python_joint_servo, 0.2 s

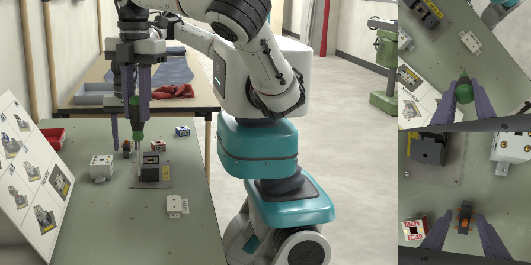R joints 116 48 -124 117 -81 70 -27, 403 -221 32, 0 0 -100, 100 -3 0, 52. L joints 147 45 -117 112 130 -92 113, 356 203 256, 0 1 -100, -82 58 0, 29. Torso joints 319. Base. Camera 332 1204 538, -11 -94 -31, -99 11 1
right.servo_j([2.018, 0.844, -2.159, 2.039, -1.410, 1.225, -0.464])
right.gripper.move(0.052)
left.servo_j([2.561, 0.781, -2.050, 1.957, 2.276, -1.604, 1.970])
left.gripper.move(0.029)
torso.move(0.319)
base.move(0.000, 0.000, 0.000)

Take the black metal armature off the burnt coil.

right.servo_j([2.017, 0.845, -2.159, 2.039, -1.410, 1.224, -0.465])
right.gripper.move(0.060)
left.servo_j([2.560, 0.781, -2.050, 1.957, 2.276, -1.604, 1.970])
left.gripper.move(0.019)
